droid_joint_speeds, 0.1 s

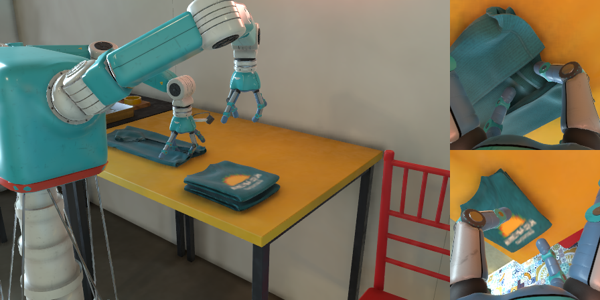R joints 123 81 -119 104 -64 74 -61, 450 -368 185, 1 0 -100, 11 -99 0, 48, tips 0 -31 123, 96 0 108, 0 30 123, -96 0 109. L joints 98 0 -90 57 -80 75 -8, 440 -114 14, 0 0 -100, 12 -99 0, 37, tips 0 24 123, 97 0 108, 0 -27 124, -102 0 103. Torso joints 373. Base. Camera -440 -1147 534, 67 65 -36, 69 -72 -1

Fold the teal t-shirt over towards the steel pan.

[0.00, 0.00, 0.00, 0.00, 0.00, 0.00, 0.00, 0.62, 0.000, 0.000, 0.000, 0.000, 0.000, 0.000, 0.000, 0.000, 0.000, 0.000, 0.000, 0.000, 0.00, 0.00, 0.00, 0.00, 0.00, 0.00, 0.00, 0.74, 0.000, 0.000, 0.000, 0.000, 0.000, 0.000, 0.000, 0.000, 0.000, 0.000, 0.000, 0.000, 0.000, 0.000, 0.000, 0.00]
